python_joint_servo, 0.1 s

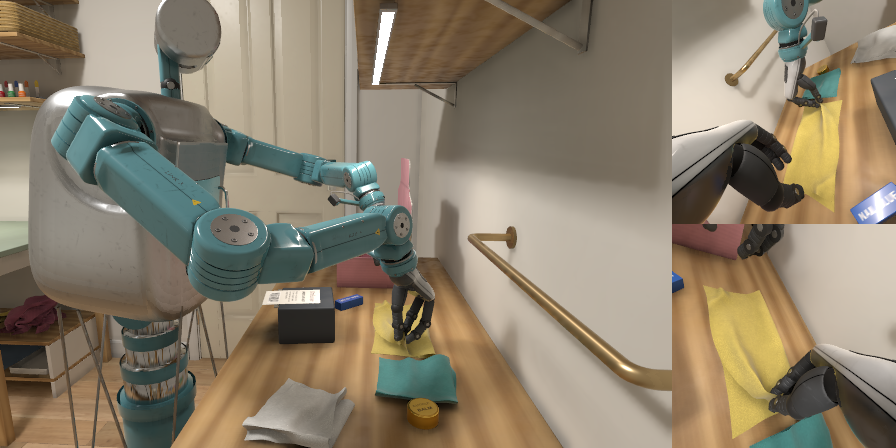R joints 64 28 -62 83 51 -72 19, 565 -135 34, -22 -12 -97, 85 46 -25, 0, tips 15 37 126, 22 51 126, 4 50 125. L joints 79 35 -80 100 60 -56 22, 541 71 112, 0 0 -100, -71 71 0, 32, tips 15 -23 124, 21 -70 125, 4 -70 126. Torso joints 259. Base. Camera 481 -845 378, -6 98 -19, 100 6 0
right.servo_j([1.113, 0.480, -1.085, 1.443, 0.883, -1.265, 0.326])
right.gripper.move(0.000)
right.move_thumb(0.015, 0.037, 0.126)
right.move_index(0.022, 0.051, 0.126)
right.move_middle(0.004, 0.050, 0.125)
left.servo_j([1.380, 0.615, -1.389, 1.747, 1.053, -0.983, 0.383])
left.gripper.move(0.032)
left.move_thumb(0.015, -0.023, 0.124)
left.move_index(0.021, -0.070, 0.125)
left.move_middle(0.004, -0.070, 0.126)
torso.move(0.259)
base.move(0.000, 0.000, 0.000)

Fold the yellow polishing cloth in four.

right.servo_j([1.158, 0.428, -1.095, 1.349, 0.932, -1.340, 0.288])
right.move_thumb(0.016, 0.051, 0.121)
right.move_index(0.021, 0.043, 0.123)
right.move_middle(0.004, 0.047, 0.123)
left.move_thumb(0.015, -0.023, 0.125)
